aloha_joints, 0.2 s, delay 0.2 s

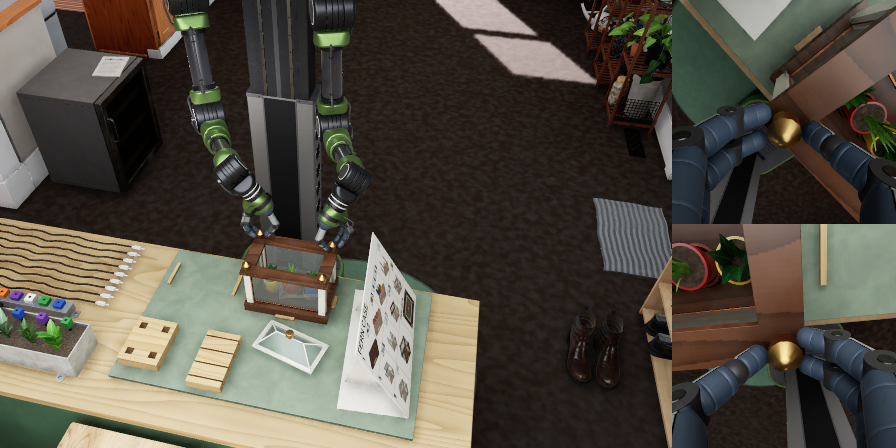R joints -32 12 90 33 -81 123, 471 94 1027, 0 -1 -100, 1 -100 1, 21, tips 0 -21 144, 12 18 146, -12 18 146. L joints 23 -1 107 36 -88 118, 469 319 1028, -1 0 -100, 72 -69 -1, 24, tips 0 22 145, 12 -18 146, -12 -20 146. Torso joints 825. Base. Camera 1686 591 2301, -71 -15 -69, -22 97 1
[0.408, -0.025, 1.869, 0.632, -1.543, 2.052, 0.19, 0.000, 0.022, 0.145, 0.012, -0.018, 0.146, -0.012, -0.020, 0.146, -0.564, 0.216, 1.573, 0.574, -1.407, 2.142, 0.17, 0.000, -0.021, 0.144, 0.012, 0.018, 0.146, -0.012, 0.018, 0.146, 0.825, 0.000, 0.000, 0.000]

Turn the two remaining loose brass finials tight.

[0.292, -0.121, 1.969, 0.179, -1.169, 2.872, 0.14, 0.000, 0.018, 0.146, 0.012, -0.016, 0.147, -0.012, -0.016, 0.147, -0.542, 0.365, 1.361, 0.707, -1.862, 1.458, 0.10, 0.000, -0.014, 0.142, 0.012, 0.012, 0.145, -0.012, 0.011, 0.144, 0.825, 0.000, 0.000, 0.000]
